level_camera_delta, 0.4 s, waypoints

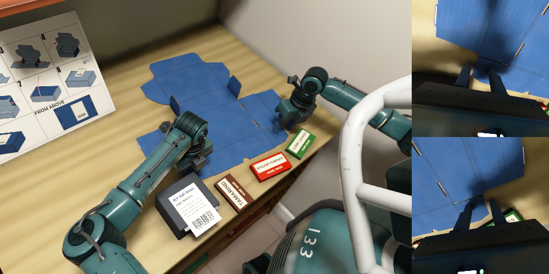R 345 743 601, -10 99 -3, 92 10 38, 41. L 51 743 425, 8 100 6, 78 -10 61, 39. Base. Camera 758, 10 80 59, 99 -13 0

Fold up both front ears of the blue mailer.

R490500494496499498499 L508499507497501497499 B500500500
